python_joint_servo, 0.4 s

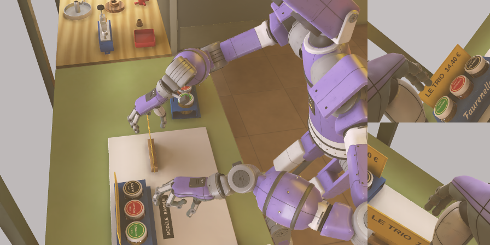R joints 77 16 -50 100 24 -98 51, 560 -22 168, 0 0 -100, 100 1 0, 66, tips 15 6 124, 24 87 126, 7 87 126, -10 40 66. L joints 55 76 -45 124 28 -42 41, 521 278 169, 42 7 -91, -86 35 -37, 76, tips 15 -1 125, 24 -92 125, 6 -93 126, -10 -40 66. Torso joints 457. Base. Camera 584 834 1069, -11 -69 -72, -99 15 1
right.servo_j([1.339, 0.281, -0.873, 1.747, 0.414, -1.714, 0.894])
right.gripper.move(0.066)
right.move_thumb(0.015, 0.006, 0.124)
right.move_index(0.024, 0.087, 0.126)
right.move_middle(0.007, 0.087, 0.126)
right.move_ring(-0.010, 0.040, 0.066)
left.servo_j([0.960, 1.321, -0.777, 2.162, 0.496, -0.727, 0.712])
left.gripper.move(0.076)
left.move_thumb(0.015, -0.001, 0.125)
left.move_index(0.024, -0.092, 0.125)
left.move_middle(0.006, -0.093, 0.126)
left.move_ring(-0.010, -0.040, 0.066)
torso.move(0.457)
base.move(0.000, 0.000, 0.000)

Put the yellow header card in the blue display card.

right.servo_j([1.326, 0.285, -0.880, 1.746, 0.401, -1.699, 0.896])
right.move_index(0.024, 0.088, 0.126)
left.servo_j([0.959, 1.322, -0.777, 2.162, 0.496, -0.725, 0.713])
left.move_ring(-0.010, -0.040, 0.065)
